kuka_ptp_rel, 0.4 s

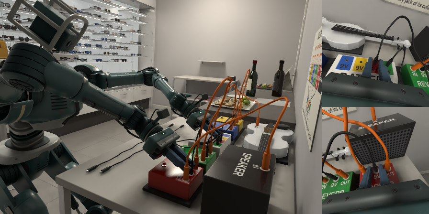R joints 114 25 -129 99 -140 62 110, 637 -160 895, 85 -18 -50, -20 -98 1, 20. L joints 99 34 -111 86 -140 34 73, 693 130 896, 84 -24 -49, -27 -96 0, 18. Torso joints 262. Base. Camera 734 -720 1179, -30 93 -22, 95 32 4

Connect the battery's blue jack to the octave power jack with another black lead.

R: PTP_REL {A1 0.39, A2 0.42, A3 0.18, A4 0.78, A5 0.55, A6 0.15, A7 -0.16}
R: GRIP(17.6)
L: PTP_REL {A1 1.08, A2 -0.06, A3 -0.67, A4 0.20, A5 2.37, A6 0.35, A7 -1.51}
